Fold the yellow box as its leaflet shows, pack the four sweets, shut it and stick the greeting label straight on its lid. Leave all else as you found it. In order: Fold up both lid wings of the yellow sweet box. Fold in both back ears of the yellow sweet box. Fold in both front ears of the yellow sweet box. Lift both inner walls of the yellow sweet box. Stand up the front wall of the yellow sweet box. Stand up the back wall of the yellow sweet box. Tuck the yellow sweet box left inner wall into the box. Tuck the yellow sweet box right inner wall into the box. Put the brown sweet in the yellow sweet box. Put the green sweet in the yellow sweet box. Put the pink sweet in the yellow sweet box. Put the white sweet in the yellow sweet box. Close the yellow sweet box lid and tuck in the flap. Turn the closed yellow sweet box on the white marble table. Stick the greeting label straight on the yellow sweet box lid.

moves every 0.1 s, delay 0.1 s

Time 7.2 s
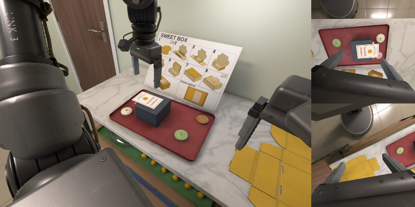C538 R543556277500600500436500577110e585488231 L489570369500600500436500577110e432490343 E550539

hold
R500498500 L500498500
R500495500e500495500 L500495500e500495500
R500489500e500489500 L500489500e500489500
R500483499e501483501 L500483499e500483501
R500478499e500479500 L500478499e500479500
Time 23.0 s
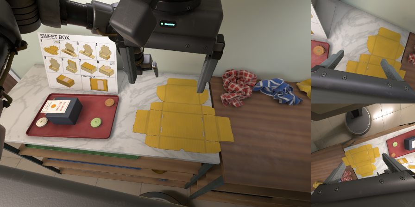C552 R501550298500600500402500519110e563483289 L484622382516594531599486492110e421531340 E511553

hold
L500500500
hold
hold
R512517516502515501460e514501500 L505508504500500500460
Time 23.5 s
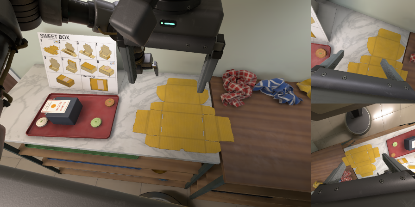C552 R502550298500600500402500519110e563483289 L484622383515593533599488490110e423530340 E511553

R524533532504531501460e525501500 L510515509500500500460
R534545544504541502460e530502500 L514521512500500500460
R536545546504542504460e528510507 L515520514500499500460
R535545544504542505460 L513521513500499500460
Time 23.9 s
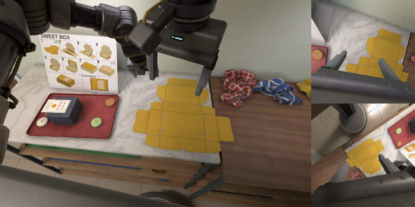C552 R509560307500600504413498549081e570484290 L487626386515593533599488490087e427533341 E511553

R533544543505542505469 L512520512500500500463
R533544543505542505500 L512520512
R533545544504541505500 L513520511
R534545544504541506500 L513520512
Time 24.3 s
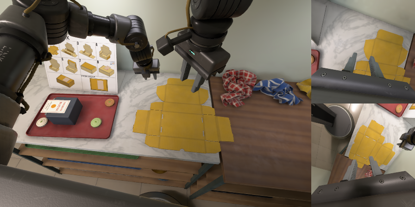C552 R521578324497599510452490587036e581494297 L492634390514593532599488490036e434540342 E511553

R535545544504542507500 L513520512
R534545543504542507500 L513520512
R534546544504542508500 L512518511
R533545544504541509500 L508512507
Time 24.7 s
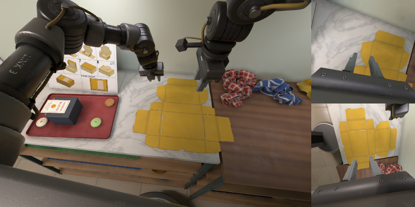C552 R534595341496599516506484599036e590510304 L497642395515593532599488490036e441548342 E511553

R534545544504542510500e520541508
R534545544503541510500
R533544544503541511500
R533545544503541511500
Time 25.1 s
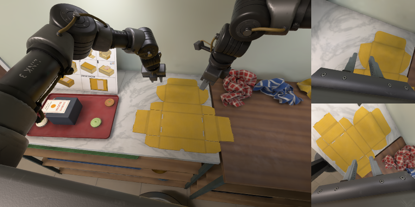C552 R547612358494597522558485580036e597525307 L499645397514593533599488490036e445551342 E511553

R534545544503541512500
R534546544503541513500
R534545544503541513500
R534545544503541514500 L500500500
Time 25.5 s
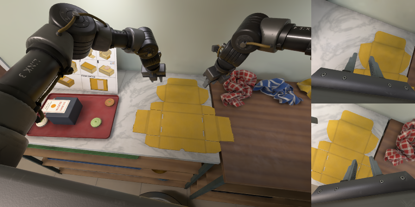C552 R559629374493596528592496539036e601543309 L499645397515593533599488490036e445550342 E511553

R532543542503538513500
R521528527502525509500
R510513513502512504500
hold
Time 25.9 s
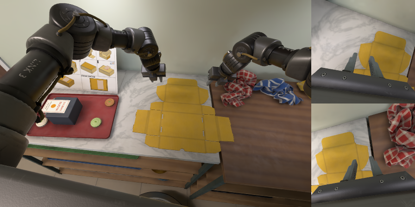C553 R571645389492594534599511493036e597559311 L499645397515593533599488490036e445550342 E511553

hold
hold
R500500500
R500504501 L501503501
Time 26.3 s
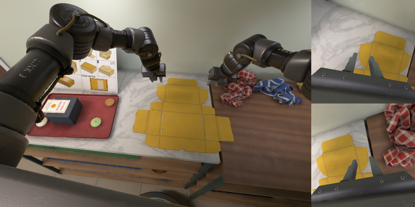C552 R572645390492593535599512490036e598560311 L499645397515593533599488490036e445551343 E511553

R499520503 L502520503
R499538504 L504538505
R500547505500501500500 L505547505
R500542505 L505542506
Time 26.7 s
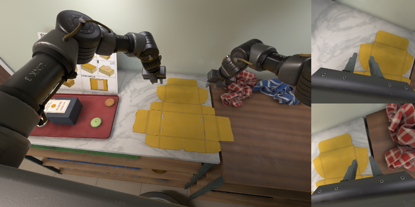C552 R571652391492593535599512490036e595564312 L500652398515593533599488490036e447556342 E511553

R499533503 L503534503
R499524500 L502525500
R498514499 L501514499
hold
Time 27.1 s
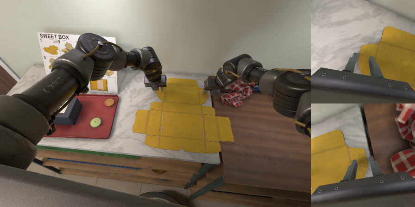C553 R571666392492593535599512490036e587574312 L501666399515594532599488490036e453568339 E511553

hold
hold
R495502501499500498500 L505503500500500502500
R491502501499500497500 L509503499500500503500
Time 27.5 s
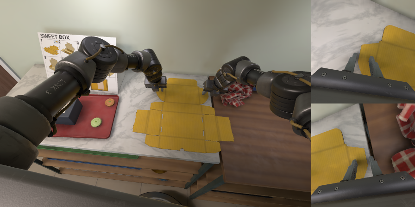C552 R571667392493593536599512490036e586575312 L501667400514593533599488490036e454569340 E511553

R488503501499500496500 L513503498500501503500
R490502501 L512503499500501502500
R492501501500500498500 L510501499500501501500
R492499501500499499500 L509499499500500501500
